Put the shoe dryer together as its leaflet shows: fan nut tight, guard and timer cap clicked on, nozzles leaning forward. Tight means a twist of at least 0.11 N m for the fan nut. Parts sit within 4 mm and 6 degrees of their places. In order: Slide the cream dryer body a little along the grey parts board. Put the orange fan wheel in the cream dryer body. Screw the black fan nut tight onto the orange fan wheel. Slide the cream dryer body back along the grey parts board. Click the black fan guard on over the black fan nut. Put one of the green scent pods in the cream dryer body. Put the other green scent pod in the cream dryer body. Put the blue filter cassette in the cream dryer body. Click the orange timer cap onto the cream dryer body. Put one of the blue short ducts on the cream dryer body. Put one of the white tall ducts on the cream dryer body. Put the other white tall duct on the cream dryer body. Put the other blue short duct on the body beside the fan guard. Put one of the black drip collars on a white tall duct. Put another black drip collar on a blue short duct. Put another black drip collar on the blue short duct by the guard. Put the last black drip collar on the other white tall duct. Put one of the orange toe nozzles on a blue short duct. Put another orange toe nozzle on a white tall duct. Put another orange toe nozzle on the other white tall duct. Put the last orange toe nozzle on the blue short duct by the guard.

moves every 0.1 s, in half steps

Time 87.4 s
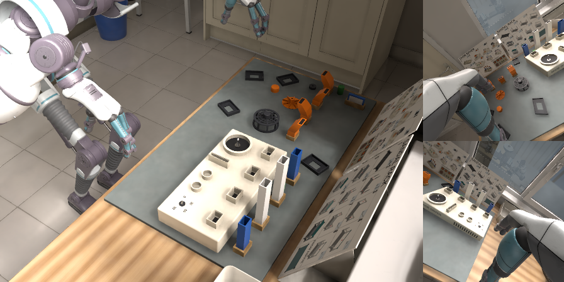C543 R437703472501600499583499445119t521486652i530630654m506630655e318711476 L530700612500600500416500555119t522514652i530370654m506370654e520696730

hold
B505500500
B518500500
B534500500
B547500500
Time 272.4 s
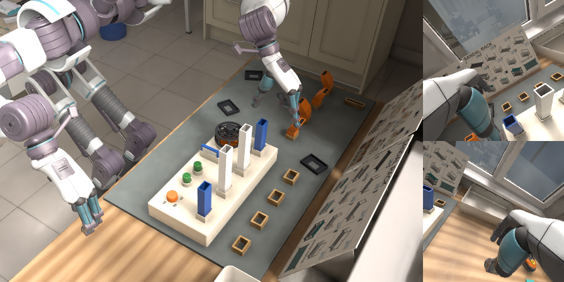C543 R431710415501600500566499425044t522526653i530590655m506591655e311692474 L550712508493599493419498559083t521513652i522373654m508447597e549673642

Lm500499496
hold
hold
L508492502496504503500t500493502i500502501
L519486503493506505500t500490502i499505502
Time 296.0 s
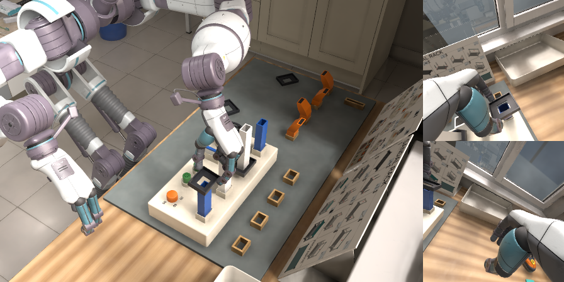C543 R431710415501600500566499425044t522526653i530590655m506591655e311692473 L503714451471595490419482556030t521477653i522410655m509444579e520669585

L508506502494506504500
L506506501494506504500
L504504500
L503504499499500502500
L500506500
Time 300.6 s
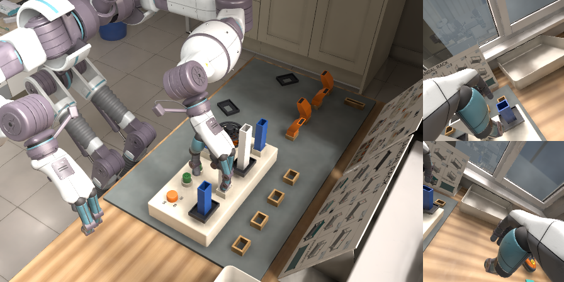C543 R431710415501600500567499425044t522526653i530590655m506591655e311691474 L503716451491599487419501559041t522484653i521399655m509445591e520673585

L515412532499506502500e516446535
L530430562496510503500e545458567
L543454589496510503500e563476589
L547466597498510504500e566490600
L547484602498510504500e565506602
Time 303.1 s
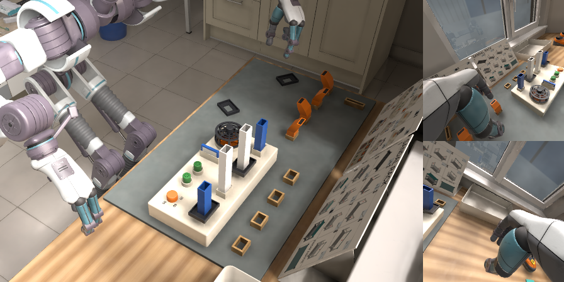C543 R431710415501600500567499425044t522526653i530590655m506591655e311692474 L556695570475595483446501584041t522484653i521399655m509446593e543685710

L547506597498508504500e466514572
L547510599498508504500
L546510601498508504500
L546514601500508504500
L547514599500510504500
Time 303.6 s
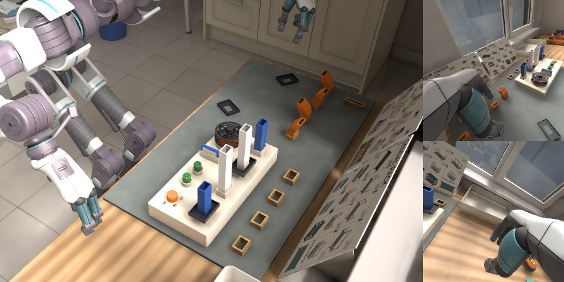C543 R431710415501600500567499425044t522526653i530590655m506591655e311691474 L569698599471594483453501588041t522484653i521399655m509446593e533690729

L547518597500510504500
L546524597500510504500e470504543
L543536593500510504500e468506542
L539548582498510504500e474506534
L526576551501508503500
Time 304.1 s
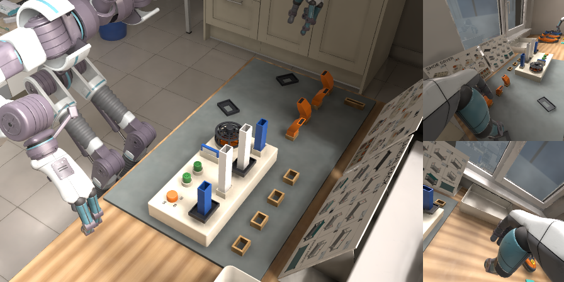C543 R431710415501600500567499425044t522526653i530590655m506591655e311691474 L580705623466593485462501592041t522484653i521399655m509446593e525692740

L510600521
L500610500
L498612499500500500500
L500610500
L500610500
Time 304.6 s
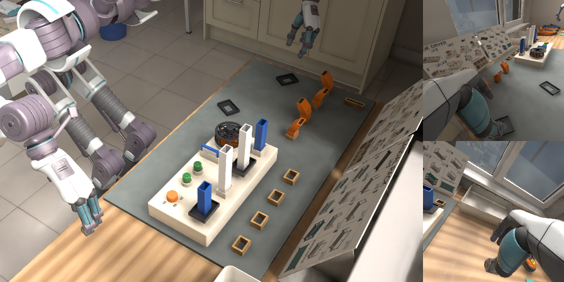C543 R431710415501600500566499425044t522526653i530590655m506591655e311692473 L582733626465593486463500593041t522484653i521399655m509446593e522697744

L498602499
L498590499e496506504
L500570500e500502500
L500552500e501506498
L500530500
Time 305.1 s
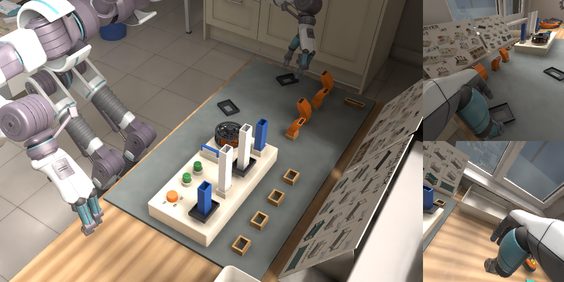C543 R431710415501600500566499425044t522526653i530590655m506591655e311692473 L582753626465593486463500593041t522484653i521399655m509446593e521700744

L500510500
hold
hold
L500514500
L499528502
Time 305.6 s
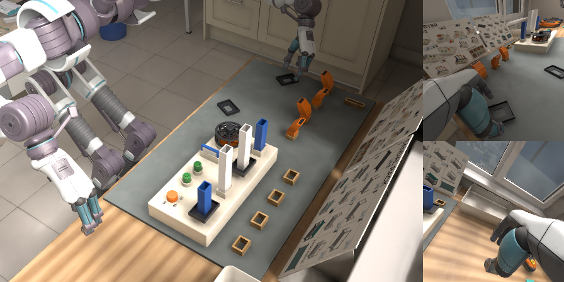C543 R431710415501600500566499425044t522526653i530590655m506591655e311692474 L582756626465593486463500593041t522484653i521399655m509446593e521701745

L499532502
L499526502499500497500
L500514500
L500506500
Lt499500500
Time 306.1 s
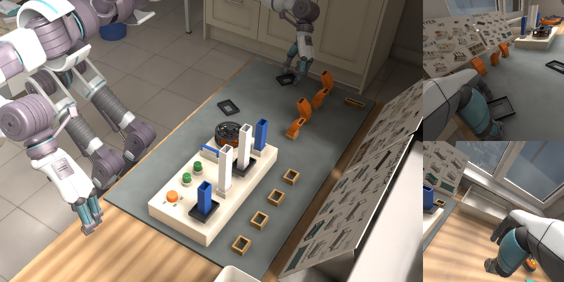C543 R431710415501600500566499425044t522526653i530590655m506591655e311692474 L582761626466593486463501593041t522484653i521399655m509446593e521702745

hold
Lt499499500i500501500
Lt499495500i500505500
hold
Li500505500
Li501506500
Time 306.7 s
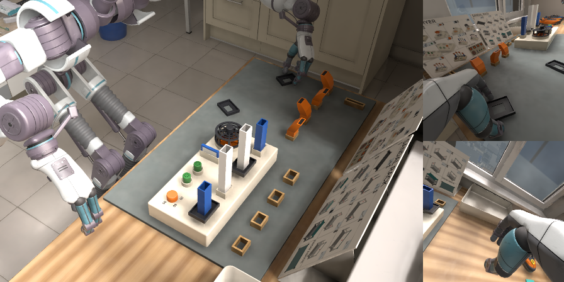C543 R431710415501600500567499425044t522526653i530590655m506591655e311692474 L582761626466593486463501593038t522483653i521403655m509446593e521702745

Lt499495500i501506500
Li501507500
Li501507500
Li501507500
Lt499495500i501507500
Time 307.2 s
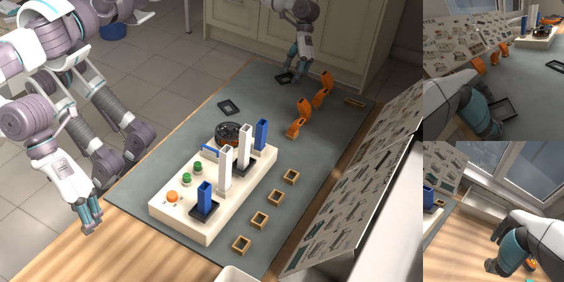C543 R431710415501600500566499425044t522526653i530590655m506591655e311692474 L582761626466593486463500593033t522483654i522412655m509446593e521702745

Lt499497499i500503499
Lt499492499i500506498m500500498
Lt500487498i501510497m500501496
Lt500485499i502511498
Lm500500496
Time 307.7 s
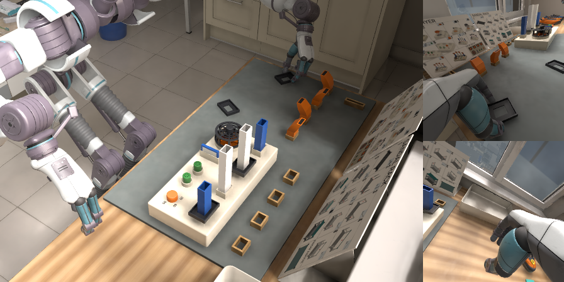C543 R431710415501600500567499425044t522526653i530590655m506591655e311692474 L582761626466593486463500593031t522483653i523415654m509446589e521702745

Li501510498m500500496
Lm500500496
Lm500500496
hold
L501502498m500500496
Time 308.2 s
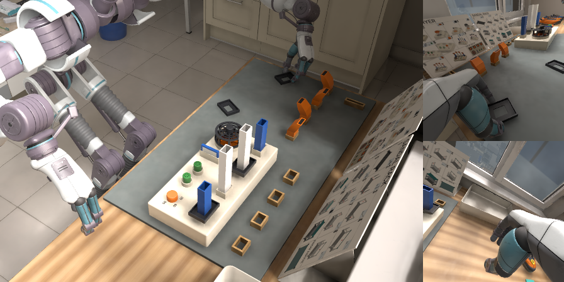C543 R431710415501600500566499425044t522526653i530590655m506591655e311692474 L582761626466593486463500593031t522483654i523415654m509446583e521702745

L499488497
L500468496t500487498i501509498m500499497
L498444490500496500500m500499498
L494428481502494501500m500499498
L487416464503492499500t501489499m500499499
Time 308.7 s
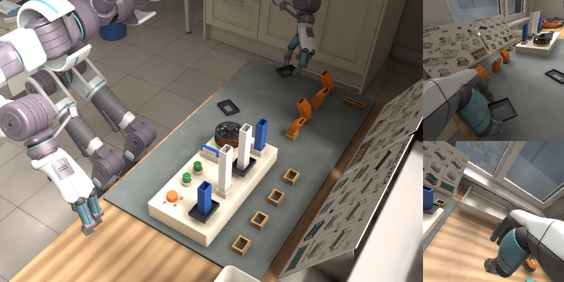C543 R431710415501600500566499425044t522526653i530590655m506591655e311692474 L581749623466593486460500592031t522481653i522414655m509445579e521700745

L482412446504490500500
L475416429504490500500e526486470
L473424420504488500500e532486462
L470434411505488498500e540486451
L468442408505486498500e541492445
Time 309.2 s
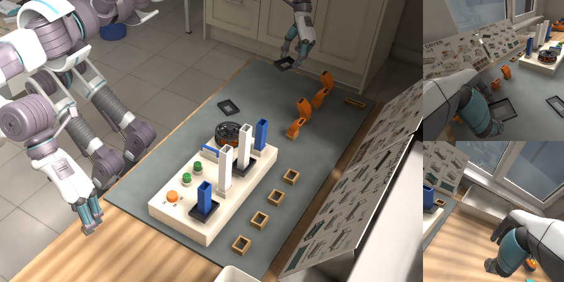C543 R431710415500600500566499425044t522526653i530590655m506591655e311692473 L574730604468594487451496587032t522482653i522414655m509444579e528697736

L468446403504486500500e543488436
Re500498500 L467452401504486500500e544484430
L465462400504488500500e546486425
L466464398505488498500e545486419
L465464395505486498500e543478410
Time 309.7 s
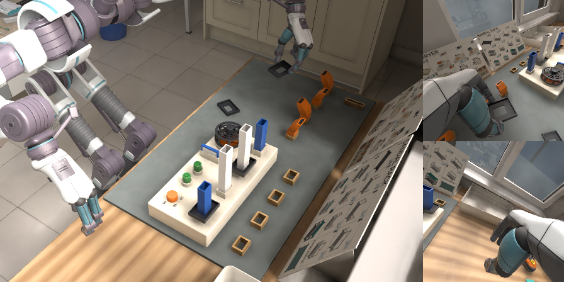C543 R431710415500600500566500425044t522526653i530590655m506591655e312692473 L566719581470594487442492581032t522482653i522414655m509444579e540693717

L465468395504486500500e539478408
L464474397504486500500e537478400
L465476395504486500500e532478400
L463478394504486500500e527470397
L463482394504486500500
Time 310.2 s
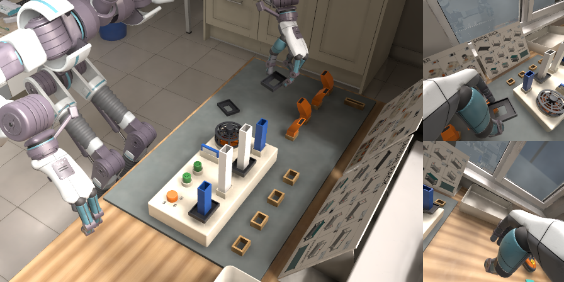C543 R431710415500600500566499425044t522526653i530590655m506591655e311692473 L557712553471595488432488572032t522481653i522414655m509444579e549687691

L463484394504486500500
L464488393504486500500
L464492393504484500500e505472382
L463494394504484500500e499470386
L466498403504484500500e494474392
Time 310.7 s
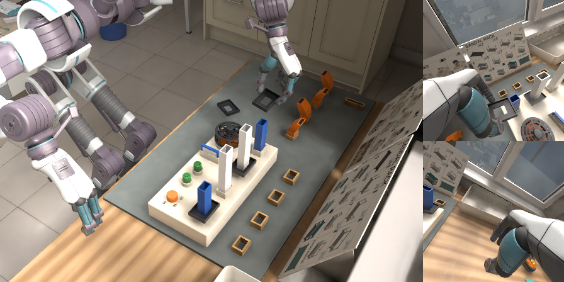C543 R431710415500600500566499425044t522526653i530590655m506591655e312692473 L547709523471595489422484561032t522481653i522414655m509444579e552680661

L470504413504486500500e490482399
L478514436504488500500e491492428
L488522461502490501500e494500454
L495516484500494500500
L499506497
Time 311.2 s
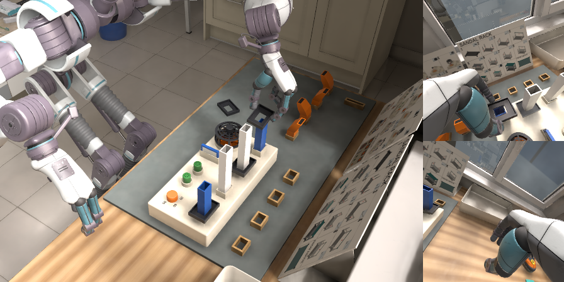C543 R431710415501600500566499425044t522526653i530590655m506591655e311692473 L543712510471595489418481554032t522481653i522414655m509444579e550678644

hold
hold
L507504495501502503500
L513512491502504505500
L513516493
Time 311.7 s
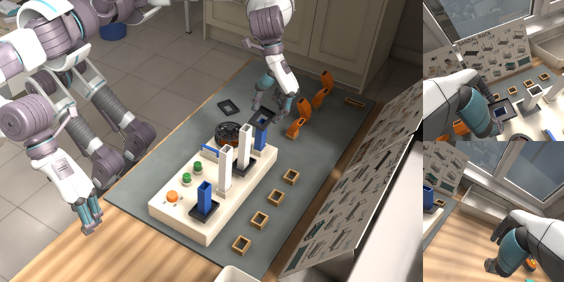C543 R431710415501600500566499425044t522526653i530590655m506591655e311692474 L545714510469595490419479555032t522481653i522414655m509444579e550679644

L506514496
L500508500
L497504501
L497502505
L499502511498500499500t502488499
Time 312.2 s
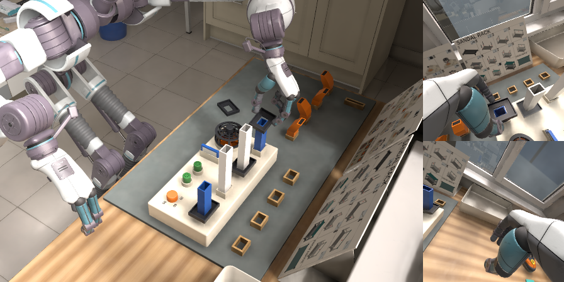C543 R431710415501600500566499425044t522526653i530590655m506591655e311692474 L545716510469595490419479555032t522481653i522414655m509444579e550681644

L499502511490500497500
L497506510481500493500
L496510512474500489500
L496514512473500491500
L496520507480500495500e505526543
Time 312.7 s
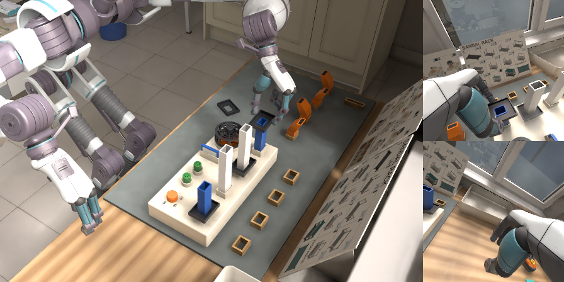C543 R431710415501600500567499425044t522526653i530590655m506591655e311692474 L544718512476593473418495557032t523481653i522414655m509444579e552686654

L498524499488500496500e503518521
L500530496e501514507
L498536495
L501542498
L500550500
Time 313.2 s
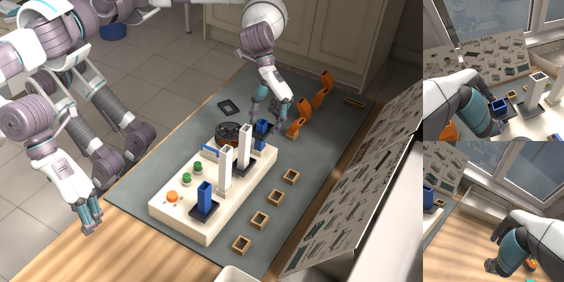C543 R431710415501600500566499425044t522526653i530590655m506591655e311692473 L544725511477593470418498557032t523481653i522414655m509444579e552691657

L502556501
L500558500e500526504
L500550500
L500534500
L500524500
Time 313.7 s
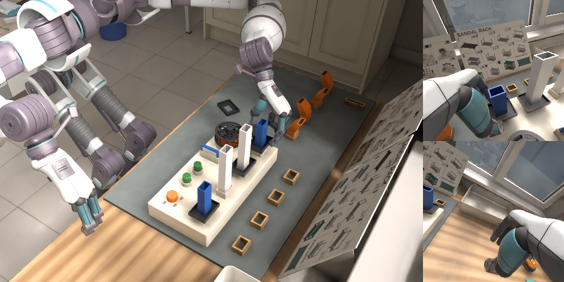C543 R431710415501600500566499425044t522526653i530590655m506591655e311692474 L544738511477593470418498557032t523481653i522414655m509444579e552698658

L500518500
L500510500
L500506500
hold
hold
L500500500t500492499i501507499
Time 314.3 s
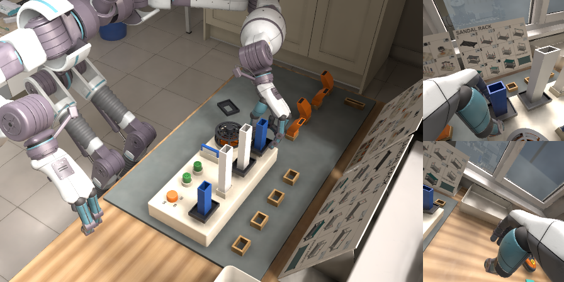C543 R431710415501600500566499425044t522526653i530590655m506591655e311692474 L544741511477593470418498557032t523481653i522414655m509444579e552699658

Lt500497500i500502500
L500498500t500501500i500499500
hold
Lt500501500
L500498500t500501500i500499500
L500486500t500503500i499497500
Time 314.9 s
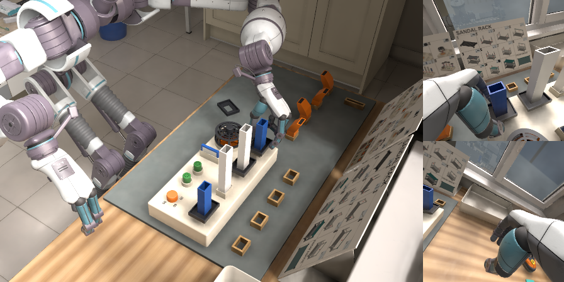C543 R431710415501600500566499425044t522526653i530590655m506591655e311692474 L545740511477593470418498557035t523484653i522412655m509444579e552699658

L500472500t500506500i499491500m500501504
L500450500500502500500t499508500i499486500m500500507e501470498
L498432504500504500500t499509500i499486500m500500507e502460505
L497412514500506500500t499509500i500487500m499500508e501454512
L492402530500506500500i500491500m499501506e500454522
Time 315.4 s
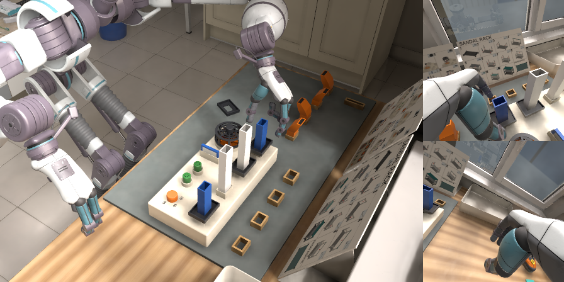C543 R431710415501600500566499425044t522526653i530590655m506591655e311692473 L544727512476593471419498559053t522494653i521395655m509445587e552692659

L488400547501510498500t500503500m500501506e499454538
L481410564501512498500t500499500e498462553
L479424579501514498500t500498500m500500502e496470570
L473440589500516500500t500497500e494478584
L471460599502518501500e490486591
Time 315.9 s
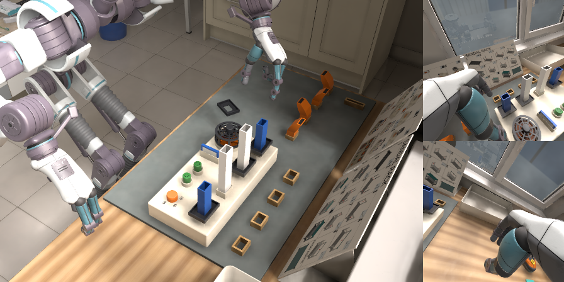C543 R431710415501600500567499425044t522526653i530590655m506591655e311692473 L538704532475593473427500568056t521495653i521390655m508446593e552683674

L470476606502518501500
L469496607502518501500
L469514607502518501500
L471536604502518501500
L473550598500516500500e465524606
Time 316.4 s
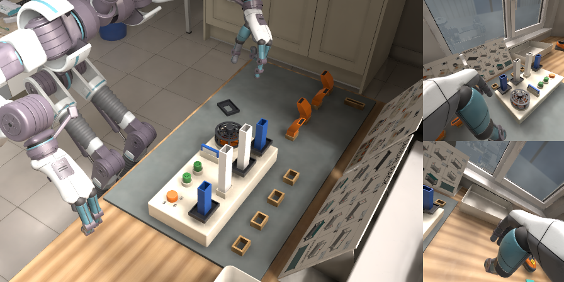C543 R431710415501600500567499425044t522526653i530590655m506591655e311692473 L530706560472593478438500579056t521494653i521390655m508446593e547686700

L473570589502516501500
L476580580502514501500
L480594566502512501500
L484600555502510501500
L486606542502510501500e471532550
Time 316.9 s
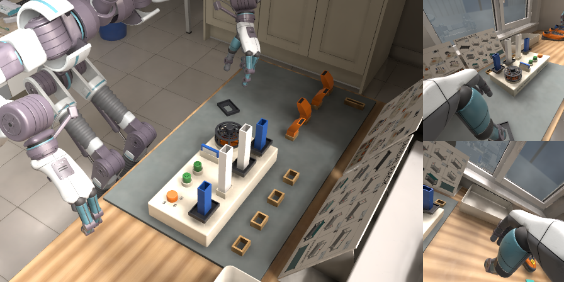C543 R431710415501600500567499425044t522526653i530590655m506591655e311692473 L525726577471594481446500584056t521494653i521390655m508446593e537695723

L491608531500508500500e474528543
L494604521500506500500e480530530
L496596513500504500500e487526516
L496580507
L498560504501502498500
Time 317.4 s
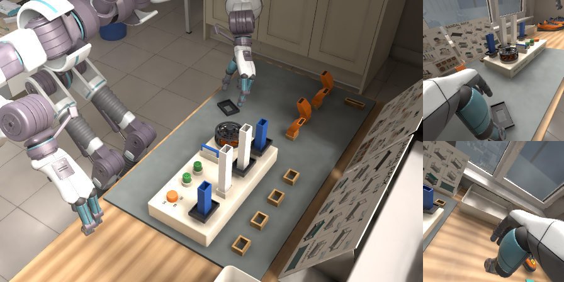C543 R431710415501600500566499425044t522526653i530590655m506591655e311692473 L523753582470594483451500587056t521494653i521390655m508446593e533702730

L499532502
hold
hold
hold
L503514499
L503528499499500502500
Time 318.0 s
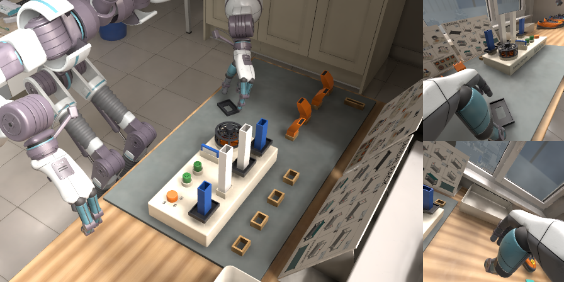C543 R431710415501600500566499425044t522526653i530590655m506591655e311692473 L523756582471594483451500587056t521494653i521390655m508446593e532704730

L500532500
L500526500
L500516500
hold
hold
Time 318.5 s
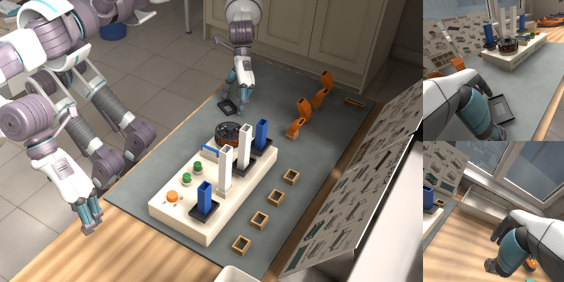C543 R431710415501600500566499425044t522526653i530590655m506591655e311692473 L524762582470594483451500587056t522494653i521390655m508446593e532706730

Lt500497500i501502500
Lt500493500i501506500m500500497
Lt500488500i501511500m500501496
Lt500486500i501512500
Lt500486500i501511500m500500496
Lt499486499i500510499m500500496
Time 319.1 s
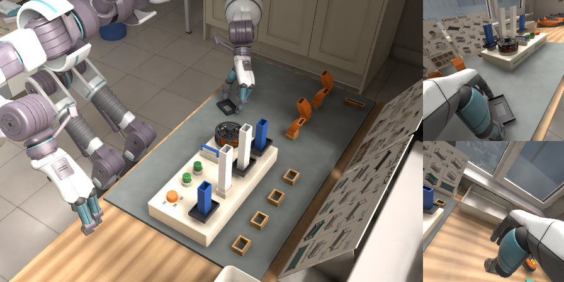C543 R431710415501600500567499425044t522526653i530590655m506591655e311692473 L523762582470594483451500587044t522488654i522399655m508446589e532706730

Lt500486499i500510499m500500496
Li500510499m500500496
Lt500486499i501511499m501500496
L501500498m501500496
L501488498i501510499m500500496
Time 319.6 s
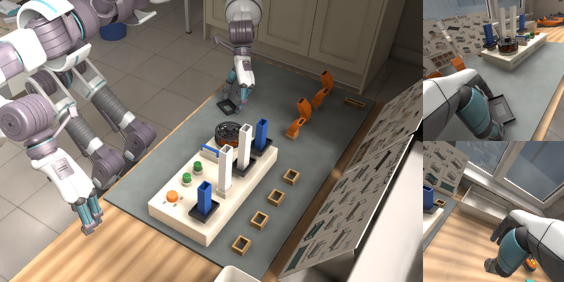C543 R431710415501600500566499425044t522526653i530590655m506591655e311692473 L523761582470594483451500587043t522486653i522399655m509446581e532706730

L501470498500502500500
L501446494501504498500t501488499m500499498
L499430488501506498500i501510500m500498499
L497416474501510498500e521470470
L497408461503514499500
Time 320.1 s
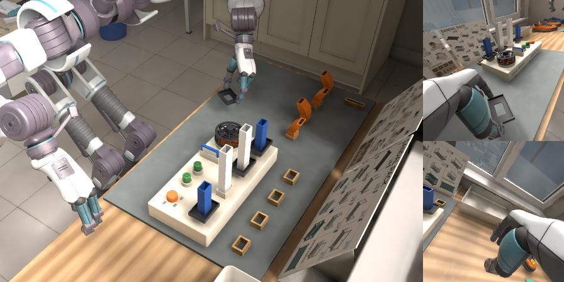C543 R431710415501600500566499425044t522526653i530590655m506591655e311692473 L523745578470594485456500590044t522485653i522398655m509444579e535701726

L498406445504518497500t500490499
L496412436505520498500
L495420426505520498500e546470404
L495426417504520497500e543468392
L493432411504522497500e538468387
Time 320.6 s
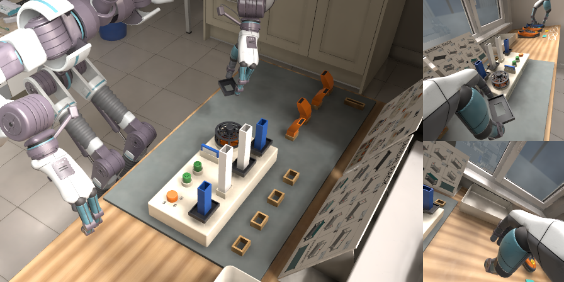C543 R431710415500600500566499425044t522526653i530590655m506591655e311692473 L522723560470595495473497596044t522486653i522398655m509444579e546694704

L492438409504522497500
L492442404502522496500
L493450403502522496500
L493454398502524496500e512470377
L493458398503524495500
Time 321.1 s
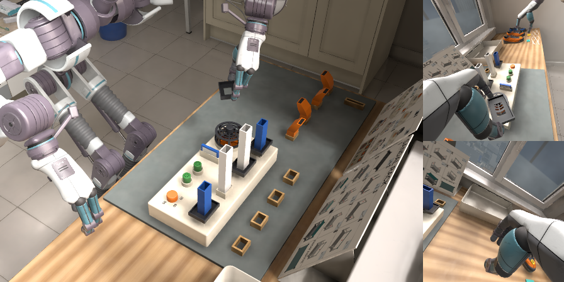C543 R431710415500600500566499425044t522526653i530590655m506591655e311692473 L520709535473596504494495600044t521486653i522398655m509444579e552687672

L491462397503522495500
L492466395502522496500
L493468394500524496500e484480371
L491470393501524494500e476474374
L490474394501524494500e469476375
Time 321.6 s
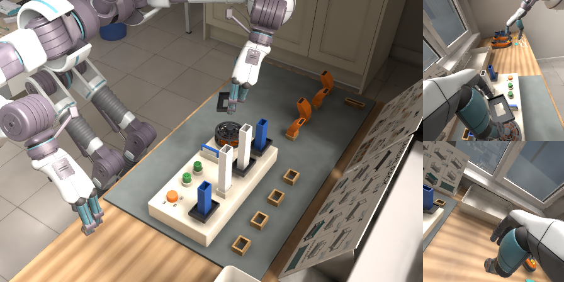C543 R431710415500600500566499425044t522526653i530590655m506591655e312692473 L518701508478597512516492598044t521486653i522398655m509444579e549681638

L491478393501524494500e461478377
L491482393501524494500e452482373
L489484392501526494500e441480372
L489488392499526493500e431476369
L491492393500526491500
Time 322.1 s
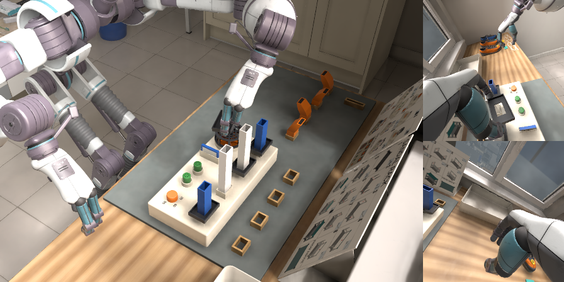C543 R431710415500600500566499425044t522526653i530590655m506591655e311692473 L516697481485597517538489592044t521486653i522398655m509444579e535675604

L492496400500526491500e409474378
L492506413499526493500e409468392
Re500504500 L495514442499520493500e430468429
L499518470499514493500e458476463
L504514493
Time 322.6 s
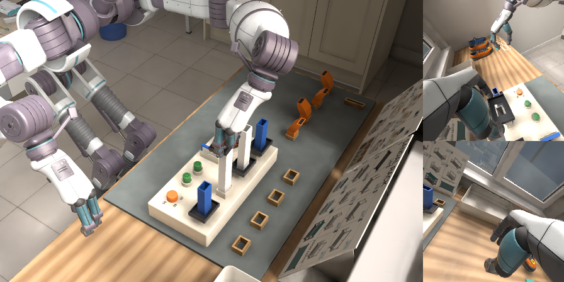C543 R431710415501600500566499425044t522526653i530590655m506591655e311692473 L514699465494598520554486583044t521486653i522398655m509444579e515669581

L504504500498502499500
hold
Lt502489499
hold
hold
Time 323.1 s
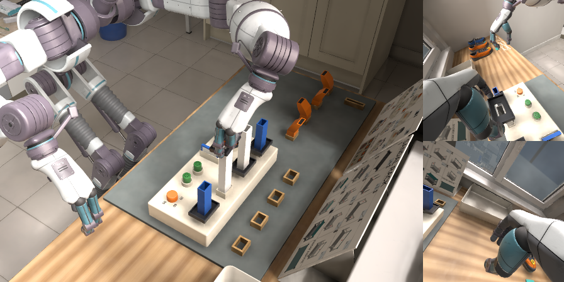C543 R431710415501600500566499425044t522526653i530590655m506591655e312692473 L515699465494598519554487583044t522485653i522398655m509444579e515668581

L497506496502500501500
L496512496503502504500
L496516496
L501514498
L502508501t500490500
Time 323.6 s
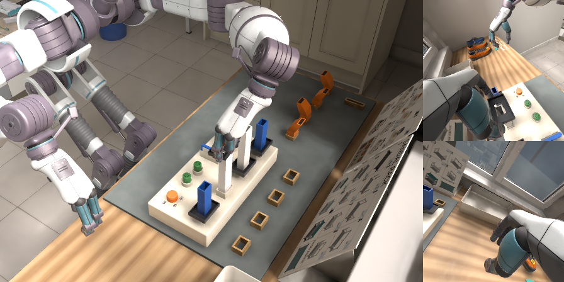C543 R431710415501600500566499425044t522526653i530590655m506591655e311692473 L514702464492598521555487583044t523485653i522398655m509444579e514670579

L504504502
L506502501
L509502500
L511504501499500511500
L511508501501500521500
